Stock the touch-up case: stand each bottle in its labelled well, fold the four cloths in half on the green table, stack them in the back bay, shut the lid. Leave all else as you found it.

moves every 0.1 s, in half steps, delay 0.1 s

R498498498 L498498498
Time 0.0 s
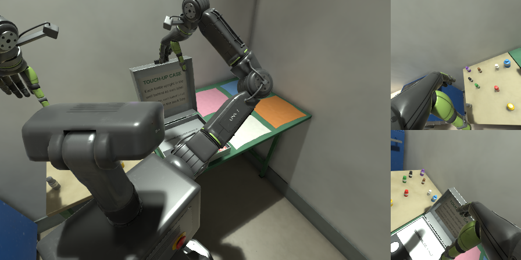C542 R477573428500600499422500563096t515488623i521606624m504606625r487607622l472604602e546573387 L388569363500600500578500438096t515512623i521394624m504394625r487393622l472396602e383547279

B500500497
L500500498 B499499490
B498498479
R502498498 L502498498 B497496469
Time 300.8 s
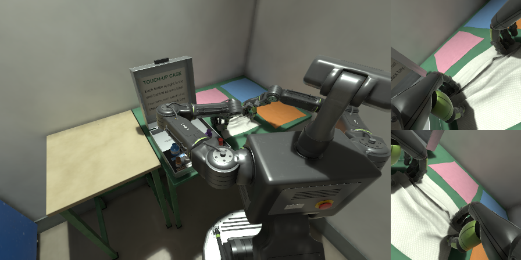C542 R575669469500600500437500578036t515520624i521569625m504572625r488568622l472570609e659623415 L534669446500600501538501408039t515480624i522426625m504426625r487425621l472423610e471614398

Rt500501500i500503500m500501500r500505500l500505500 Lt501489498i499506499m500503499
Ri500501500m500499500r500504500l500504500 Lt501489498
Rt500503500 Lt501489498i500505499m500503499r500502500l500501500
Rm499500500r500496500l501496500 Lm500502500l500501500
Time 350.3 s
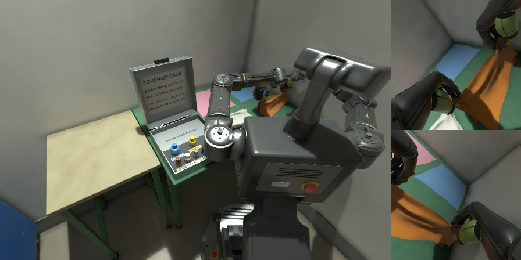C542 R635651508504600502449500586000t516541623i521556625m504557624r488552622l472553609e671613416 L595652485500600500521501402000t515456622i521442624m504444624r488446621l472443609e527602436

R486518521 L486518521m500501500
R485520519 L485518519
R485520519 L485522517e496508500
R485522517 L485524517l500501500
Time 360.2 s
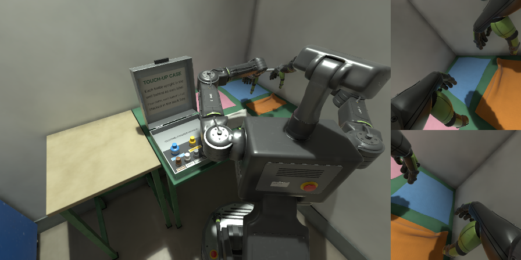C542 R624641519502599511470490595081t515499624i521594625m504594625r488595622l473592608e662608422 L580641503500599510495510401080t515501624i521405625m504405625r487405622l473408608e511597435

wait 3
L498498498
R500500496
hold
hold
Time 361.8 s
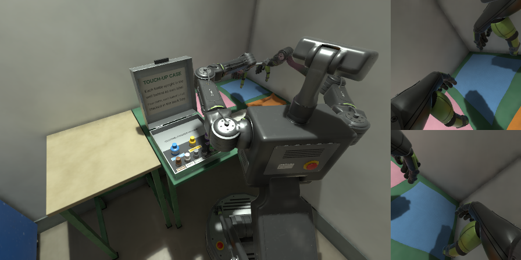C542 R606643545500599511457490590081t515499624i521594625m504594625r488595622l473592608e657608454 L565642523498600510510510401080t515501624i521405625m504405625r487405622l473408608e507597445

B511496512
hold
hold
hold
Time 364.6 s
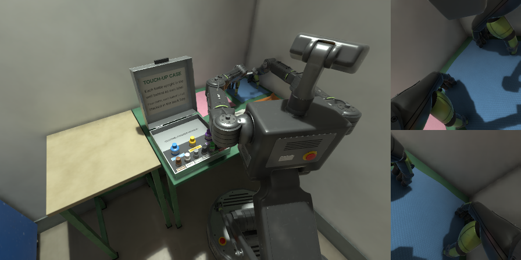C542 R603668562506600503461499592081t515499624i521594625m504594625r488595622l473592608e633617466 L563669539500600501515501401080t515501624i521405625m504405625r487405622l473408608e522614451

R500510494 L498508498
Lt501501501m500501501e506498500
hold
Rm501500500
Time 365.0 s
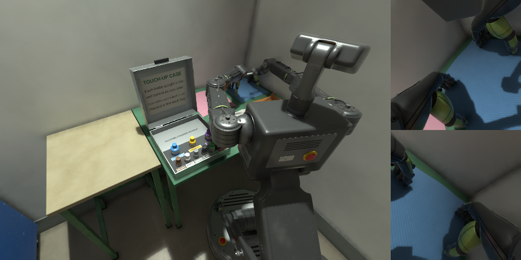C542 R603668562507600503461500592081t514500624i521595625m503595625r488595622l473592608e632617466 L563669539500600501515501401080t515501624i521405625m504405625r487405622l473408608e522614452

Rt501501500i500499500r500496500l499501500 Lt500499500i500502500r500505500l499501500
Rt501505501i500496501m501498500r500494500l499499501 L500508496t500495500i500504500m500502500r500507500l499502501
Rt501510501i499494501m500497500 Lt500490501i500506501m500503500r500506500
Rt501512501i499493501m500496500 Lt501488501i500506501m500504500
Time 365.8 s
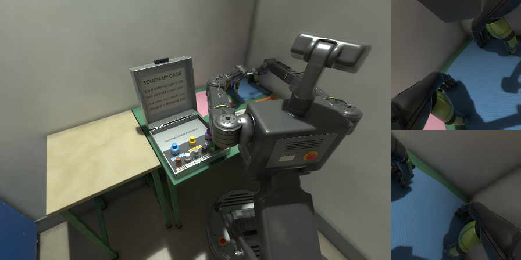C542 R603668562507600503461500592076t513501625i520592626m504592625r488589622l472591609e632617466 L563669538500600501515501401073t515497625i521411626m504407625r488412622l472410609e522613452

Rt502513500m500498500r500498500l500499500 Lt501490500i500505500m500504500r500502500l500502500
R500508500t502513500i500493500m500497500r500497500l500498500 Lt501490500i500505500m500504500r500503500l500502500
Rt502513500r500497500 Lt501489500i500505500m500505500r500503500l500502500
Rt502513500i500493500m500497500r500497500l500497500 Li500505500l500502500
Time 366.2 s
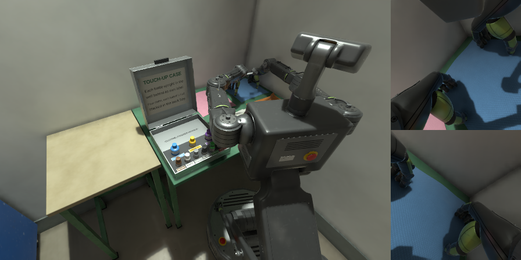C542 R603668562507600503461500592071t514504624i521590625m504590625r488587622l472589609e632617466 L563669538500600501515501401068t515494625i521412626m504410625r488414622l472412609e523613452

Rt502513500i500493500m500497500r500497500l500497500 Lt501489500i500506500m500504500r500502500l500502500
Ri500493500m500497500r500497500l500497500 Lt501489500m500504500r500502500l500502500
Rt501513500i500493500m500497500r500497500l500497500 Lt501489499i500506499r500503500l500502500
Rt501513499i500494500m500497500r500497500 Lt501489499m500503500l500502500
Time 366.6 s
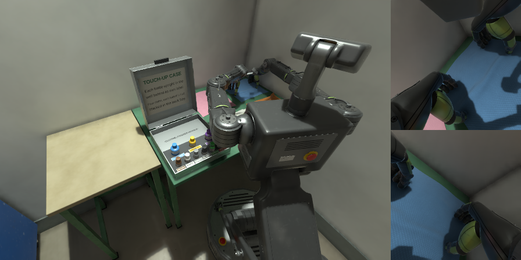C542 R603668562507600503461500592063t514508624i521585625m504586625r488583622l472585609e631617466 L564669538500600501515501401062t514492625i521415626m504414625r488417622l472415609e523613452

Ri500494500m500497500r500497500l500498500 Lt501488499i500506500m500504500r500503500l500503500
Rt502513499i500494500m500497500r500497500l500498500 Lt501488499i500506500m500506500r500504500l500504500
Ri500493500m500496500r500496500l500496500 Lt501491499i500504500r500505500l500504500
Rt501507500i500494500r500496500l500496500 Lt501494500m500505500r500505500l500504500
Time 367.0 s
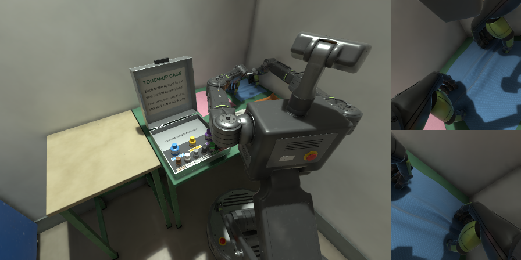C542 R603668562506600503461500592053t514514624i521582625m504582625r488580622l472582609e631617466 L564669539500600501515501401052t515485624i521420625m504417625r488421622l472419609e523613452

Rt501505500i500495500r500496500l500496500 Lt501497500m500505500r500504500l500504500
Rt501504500 Lt500498500r500503500
Rt501503500r500498500l500498500 Lt500499500l500502500
hold
Rt501502500i500498500r500501500l500501500 Lt500500501i500499500m500502500r500499500l500499500
Rt501501500r500503500l500503500 L498508496498500500500t500501500r500496500l500496500
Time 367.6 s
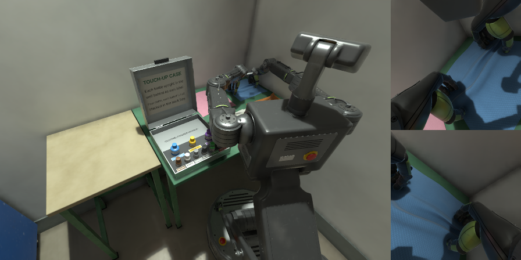C542 R603668562506600503461499592051t514514624i520580626m504580625r488575622l472577609e632617466 L563669539500600501515501401048t515484624i521423625m504419625r488426622l472424609e522613452

Rt501500500i501499500r500505500l501504500 Li500498500r500494500l500494500
Rt501501500r500501500l500501500 Lt500499500i500499500m500500501r500498500l500498500
Rt501506500i500497500m500499500r500497500l500497500 Lt500495500i500502500m500501500r500503500l500503500
Rt501510500i500495500m500498500 Lt501490499i500504500m500502500
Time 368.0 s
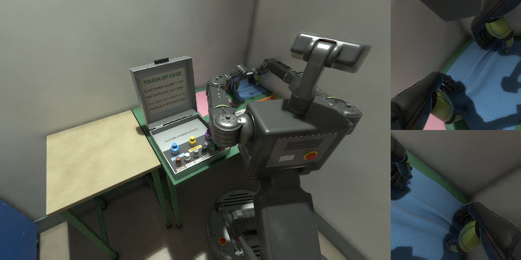C542 R603668562506600503461499592051t515514624i521580625m504580625r488578622l472580609e632616466 L563669539500600501515501401049t515484624i521422625m504419625r488422622l472420609e523613452

Rt501513499i500494500m500497500 Lt501488499i500506500m500503500
Ri500493499 Lm500504500
Rt501513498i500493499m500497499r500498500l500498500 Lt501490499i500504500m500505500r500502500l500502500
Rt501511498i500493499m500497499r500497500l500497500 L498508498t500494499m500506500r500503500l500503500
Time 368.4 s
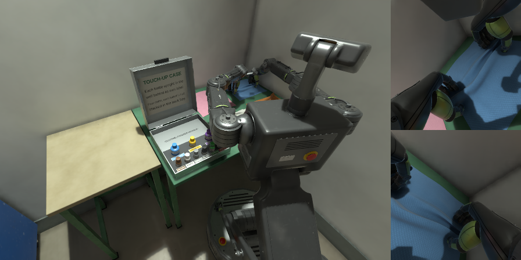C542 R603668562506600503461500592043t514519624i521577625m504577625r488575622l472577609e632616466 L563669539500600501515501401038t515476624i521427625m504419625r488426622l472423609e523613452

Ri500495500m500496500r500497500l500497500 Lt500494499i500504500m500506500r500503500l500504500
Rt501510499i500495500m500497500r500497500l500497500 Lt500498500m500506500r500503500
Rt501505500m500497500r500497500l500497500 Lt500501500r500503500l500503500
Rt500501500r500497500l500497500 Lm500505500
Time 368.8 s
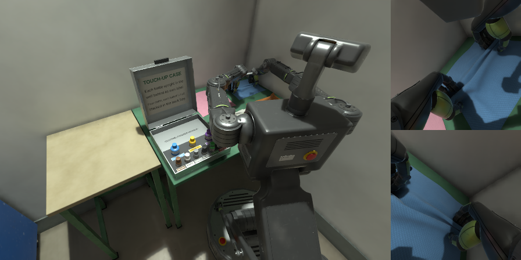C542 R603668562506600504461499592028t515529623i521572625m504573625r488571622l472573609e632617466 L563669539500600502515502401030t516470623i521429625m504421625r488429622l472427609e523613452

Rt500499500m500498500r500496500l500497500 Lt500504501i500501500r500501500l500501500
Rt500498501l500497500 Lt500506501i500499500m500506500r500498500l500498500
Rt500498501 Lt500501501i500501500m500501500r500499500l500499500
Rt500496501i500499500r500502500l501501500 Lt500496499i500503499m500502499
Rt500494501r500504500l501504500 Lt500491498i500506499m500503499r500501500
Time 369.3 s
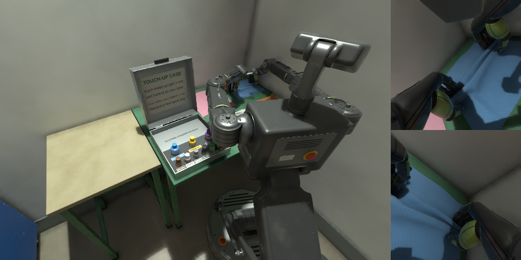C542 R603668562506600504461499592027t515529623i521571625m504571625r488567622l472569609e632617466 L563669539499600502515502401034t515474624i521429625m504421625r488429622l472427609e522613452

Rt500493501i500500501r500504500l500505500
Rt500496501i500501500m500501500r499500500l500501500 Lm500503500
Rt500501500i500499500r500497500l500497500 Lt500497500i499506499m500503500r500501500l501502500
Rt500506499i500497499m500499500
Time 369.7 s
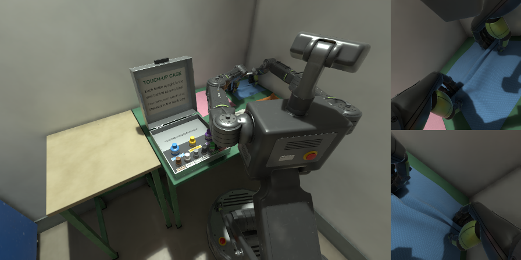C542 R603668562506600504461499592029t515527623i520571625m504571625r488570622l472573609e632617466 L563669539500600501515501401024t516466622i521430625m504423625r488430622l472428609e522613452

Rt501509498i500495499m500498500 Lt500498500m500502500r500501500
Li500507499m500502500r500502500l500502500
Rm500498500r500499500l500499500 Lt500498500m500502500
Ri500494500
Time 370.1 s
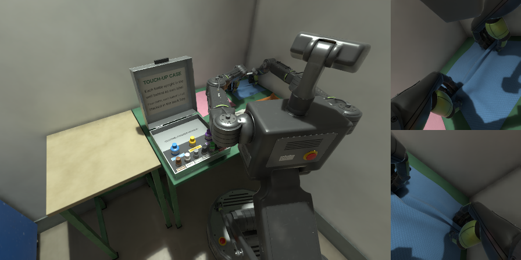C542 R603668562506600504461499592021t516535622i520571625m504570625r488567622l473569609e632617466 L563669539500600501515501401021t516464622i521431625m504425625r488432622l473430609e522613452

Rr500499500l500498500 Li500507499m500502500r500501500l500501500
Rt500501500m500499500r500499500 Lt500498500m500502500r500501500l500501500
Rt500502500i500494499m500498500r500498500l500498500 Lt500498499i499508499r500502500l500502500
Lm500502500
Ri500494499 Li499509499l500502500
Rt500502500i500493499m500499500r500499500l500499500 Lt500499500r500501500
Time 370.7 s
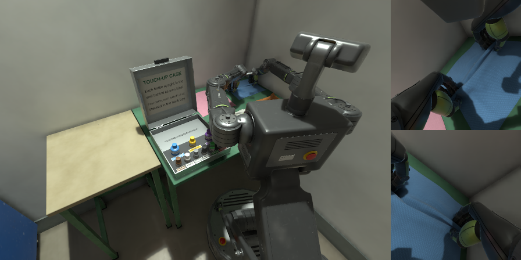C542 R603668563506600504461498592015t516538621i520570625m504567625r488565622l472567609e632617466 L563669539500600502515502401016t516461621i521431625m504429625r488435622l472433609e522613452

Rm500499500r500499500
Rl500498500 Lt500499500i500509498m500501500r500501500l500501500
Ri500492499m500498500r500498500 Lt500499500r500501500
Rt499501500 Li500509498m500501500l500501500
Rl500499500 Lt500499500m500501500r500501500
Rt500502500i500492498m500499500r500499500l500499500 Lt500499500l500501500
Ri500491498m500499500r500499500l500498500 Lm500501500r500501500
Rt500502500 Lt500498500l500501500
Rm500499500r500499500 Li499508498m500501500r500501500
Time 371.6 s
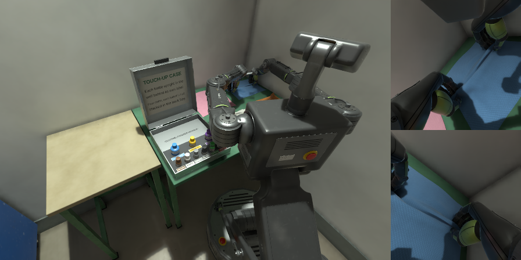C542 R603668563506600504461498592010t516541622i520567625m504564625r488562622l472564609e632617466 L563669539500600502515502401012t516459621i521434625m504431625r488437622l472435609e522613452

Rm500499500r500498500
Rt500502500i500493499m500498500l500499500 Lm500501500r500501500l500501500
Li500508499r500501500
Rr500499500l500499500 Lt500499500m500501500
Rt500502499i500492498m500498499r500498500l500498500 Lr500501500l500501500
Rt500502499m500498500 Lt500498500i500508498m500502500r500502500
Li500509498l500502500
hold
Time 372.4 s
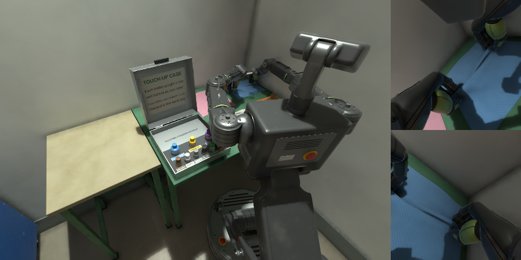C542 R603668563506600504461498592004t516544621i520564625m504561624r488558622l472560609e632617466 L563669539500600502515502401007t516456622i521436626m504433625r488439622l472437609e522613452

Lt500498499m500501500r500501500
Li499509498m500501500r500502500l500501500
Rt500501500i500494499
hold
R503506492 L501508492m500501500l501501500
R503504492t500502500m500499500r500499500l500499500 L501504492i500509497
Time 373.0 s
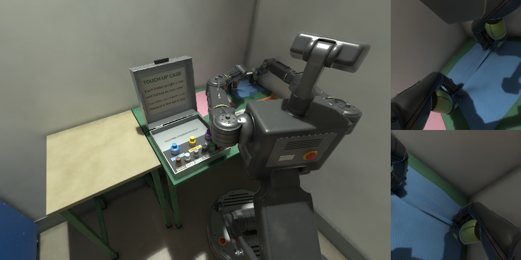C542 R603668563506600504461498592002t516545621i520562625m504560624r488558622l472560609e632617466 L563669539500600502515502401003t516455621i521437626m504435624r488442622l472439609e522613452

R503500492i500494499 L499502492t500499500
R503498492m500499500 L500498494
R504494494t500502499i500495499m500498500r500499500l500499500 L500492494
R504488494t500503499i500495499r500498500l501498500 L500488496
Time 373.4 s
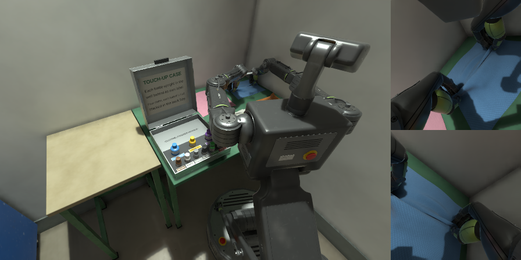C542 R603668562506600503461499592000t516545622i520560625m504559624r488557622l472559609e632617466 L563669539500600500515500401002t516455621i521441625m504436624r488442621l473440609e522613452

R502486494i500495499 L498486498
R500484494 L500484496
R498482494t500504499m500499500r500499500l500499500 L500484496
R498482494 L498484498
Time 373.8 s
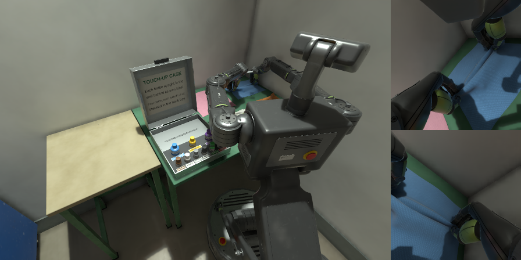C542 R603666562507600503461500592000t516544622i521558625m504558625r488555622l473557609e633616466 L564666539500600500515500401002t516456621i521441625m504436624r488442621l473440609e522612452

R498484494i500495498r500499500 L498484498
R500484494t500505498m500498499l500499500 L500484496
R500484496 L500486496
R500484496 L498486496
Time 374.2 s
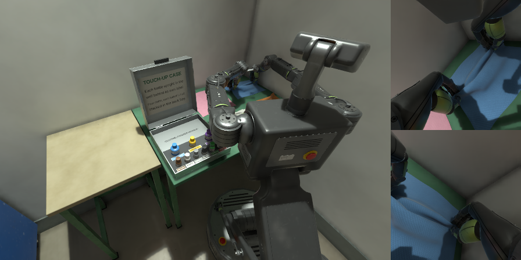C542 R603663562507600503461500592000t516545622i521558625m504557624r488554622l472556609e634614467 L564663539500600500515500401002t516456621i521441625m504436624r488442621l473440609e522610452

R500488494m500499500 L498488496
hold
L498496498
hold
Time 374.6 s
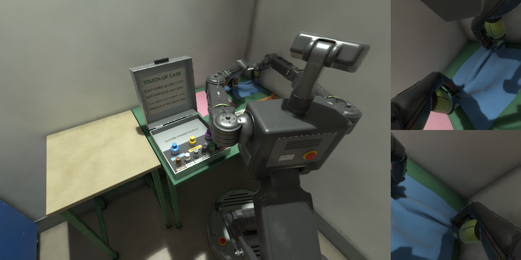C542 R603661562507600503461500592000t516545622i521558625m504557625r488554622l473556609e634613467 L563662539500600500515500401002t516456621i521441625m504436624r488442621l473440609e521609452

hold
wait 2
R499496492 L500496496
hold
hold
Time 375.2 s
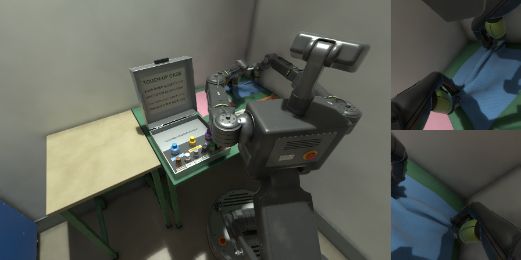C542 R603661562507600503461500592000t516545622i521558625m504557625r488554622l473556609e635613467 L563662539500600500515500401002t516456621i521441625m504436624r488442621l473440609e521609452

L498498496
hold
R498494496 L498496496
R498486496504500502500 L498488498504500500500
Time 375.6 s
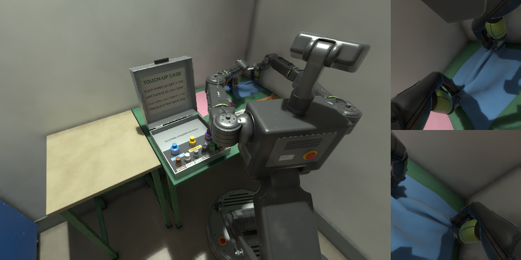C542 R603661562507600503461500592000t516545622i521558625m504557625r488554622l473556609e635614467 L563662538500600500515500401002t516456621i521441625m504436624r488442621l473440609e521609452

R496476496508500503500 L496478498508500501500
R498472498508500503500 L494472498510500501500
R496470498508500505500 L496472498510500501500
R496470498510500505500 L494472500510500501500
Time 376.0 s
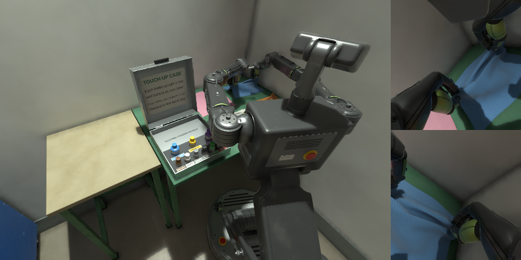C542 R603657562504600508462494592000t516545622i521558625m504557625r488554622l473556609e640613466 L563657539499600506515506401002t516456621i521441625m504436624r488442621l473440609e519608451

R496472498510500503500 L494472502510500501500
R494472500510500503500e514488499 L494472502510500501500
R492472501510500505500 L492474503510500501500e494482498
R492474501510500505500 L490474503512500501500e488486497
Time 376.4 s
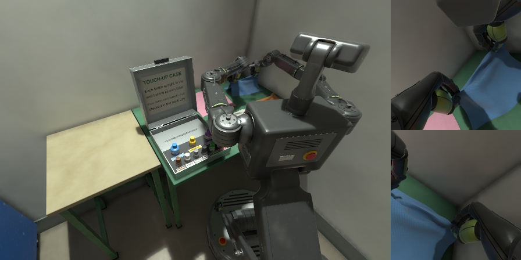C542 R602651563501599516462486591000t516545622i521558625m504557625r488554622l473556609e645612466 L562652540498599514515514402002t516456621i521441625m504436624r488442621l473440609e516605451

R490474503510500505500 L490472503512500501500e488490497
R488474507512500505500 L488474507514500503500
R487476509515500507500 L485474509518500503500
R485472511517500507500 L483474509518500503500
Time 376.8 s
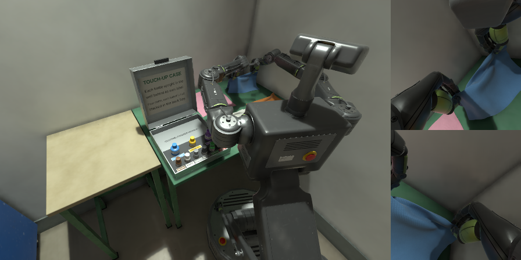C542 R599646565497597525463476590000t516545622i521558625m504557625r488554622l473556609e647611466 L560646542496597524514524404002t516456621i521442625m504436624r488442621l473440609e513602450

R485474509517500507500 L483476509516500503500
R483476509517500507500 L483474511516500503500
R483476511517500507500 L483474511518500503500
R483478509515500507500 L485478511516500503500
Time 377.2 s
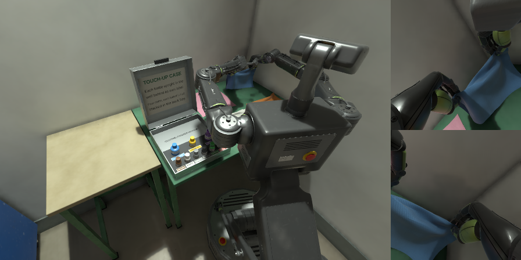C542 R596641569492593536464463586000t516545622i521558625m504557625r488554622l473556609e648611465 L556641546494593536514537408002t516456621i521442625m504436624r488442621l473440609e509601450

R486482507512500505500 L487482509512500501500
R492488503 L492488503
L498494498502500500500
hold
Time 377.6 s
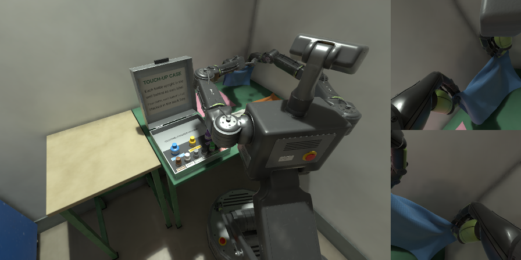C542 R594638571489590543465456583000t516545622i521558625m504557625r488554622l473556609e648612466 L554638548494590543513543411002t516456621i521442625m504436624r488442621l473440609e507601449

hold
hold
hold
R500498498
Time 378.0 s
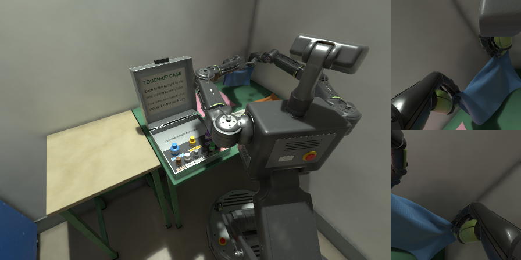C542 R594638571489590543465456583000t516545622i521558625m504557625r488554622l473556609e648612466 L554638548494590543513544411002t516456621i521442625m504436624r488442621l473440609e507601449

hold
hold
hold
hold
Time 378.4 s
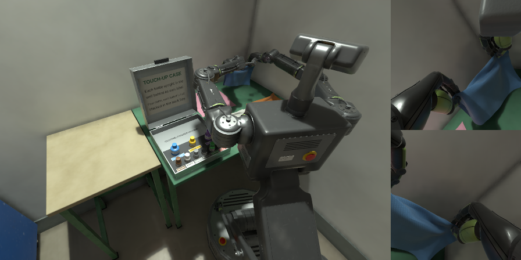C542 R594638571489590543465456583000t516545622i521558625m504557625r488554622l473556609e647612466 L554638548494590543513543411002t516456621i521442625m504436624r488442621l473440609e507601449

hold
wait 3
R505496488496500498500 L503498488496500500500
R510496477490500495500 L510498477490500499500
R516494469485500493500 L518496469484500497500
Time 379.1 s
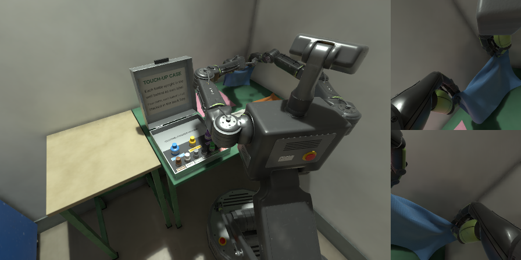C542 R595638570490591540465459584000t516545622i521558625m504557625r488554622l473556609e648612466 L555638546494591541513541410002t516456621i521442625m504436624r488442621l473440609e507601449

R519496462481500491500 L521496462480500498500
R523496460479500492500 L523496460478500496500e512484501
R521496458479500492500 L521496460478500496500e512484501
R521496458479500492500 L521496460478500498500e514486501
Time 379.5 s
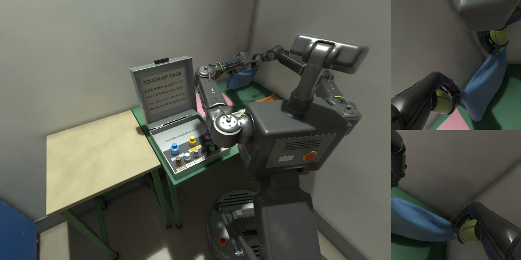C542 R599638562496596527463473589000t516545622i521558625m504557625r488554622l473556609e653609465 L560638538496596527515527405002t516456622i521442625m504436624r488442621l473440609e508598449

R519498460479500490500 L521498460478500496500
R521496460479500490500 L521496460478500496500
R519496460479500492500 L521496458478500496500
R521496460479500492500 L521498460478500498500
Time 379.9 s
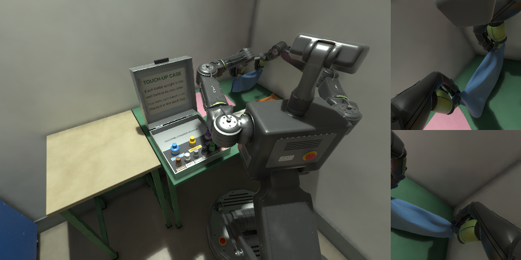C542 R604638553503599512462490592000t516545622i521558625m504557625r488554622l473556609e656606464 L565638529499599510515510402002t516456622i521442625m504436624r488442621l473440609e510595449

R521496460479498492500 L521498460478502498500
R521496460479500492500e502482500 L521498460478500496500
R519498460479500490500 L521498460478500496500
R519498458479500490500 L521498460478500496500
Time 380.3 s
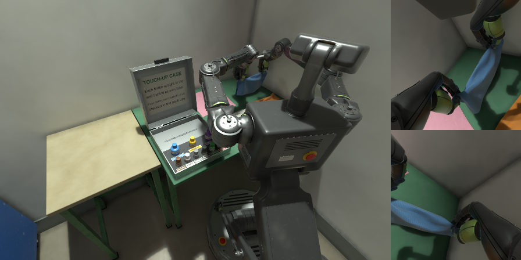C542 R610638544509600496462507592000t516545622i521558625m504557625r488554622l473556609e658603463 L570638520501600493515493401002t516456622i521442625m504436624r488442621l473440609e513595449

R519498460479500492500 L521498462478500496500
R514504471483500493500 L514504471484500497500
R507512483490500497500 L507512483490500499500t500497499
R496518500498500498500 L498518498498500500500
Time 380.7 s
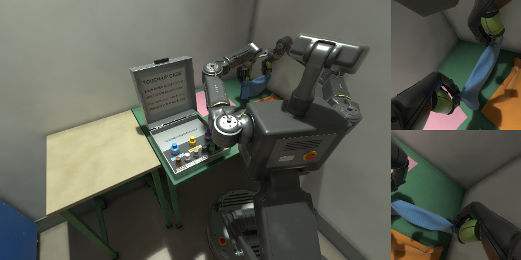C542 R614639536514598483463521590000t516545622i521558625m504557625r488554622l473556609e659601462 L574639513503598479515479403002t516456622i521442625m504436624r488442621l473440609e517595450

R491520513504500502500 L489522511504500500500
R485520517508500503500 L483520519508500501500
R485516519510500503500 L484518521512500501500e492506501
R484514521510500503500 L484514521512500501500
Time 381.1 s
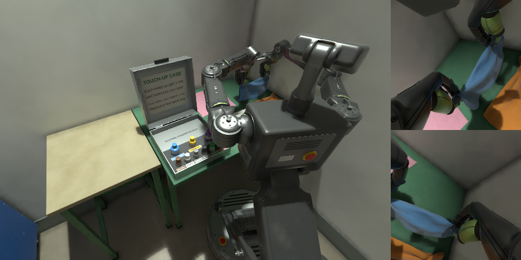C542 R612644540513598486462518591000t516545622i521558625m504557625r488554622l473556609e658604463 L572644516503598482515482403002t516456622i521442625m504436624r488442621l473440609e516598450

R484514521512500505500 L484512521512500501500
R484514521512500505500 L484514521512500503500
R486514521510500505500 L484516521512500503500
R484514521510500505500 L483516519510500501500
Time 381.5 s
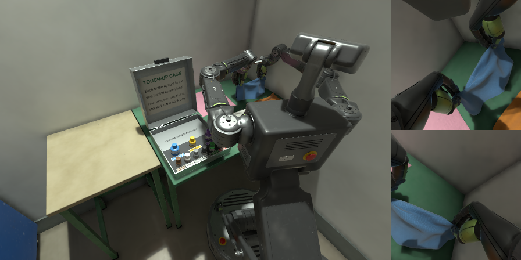C542 R608647545510599494462509592000t516545622i521558625m504557625r488554622l473556609e656607464 L569648522501600491515491402002t516456622i521442625m504436624r488442621l473440609e514599450

R483516519510500503500 L483516519510500501500
R485518519510500503500 L484516521512500501500
R485518519510500505500 L483518519512500501500
R485516519512500505500 L485520519512500501500
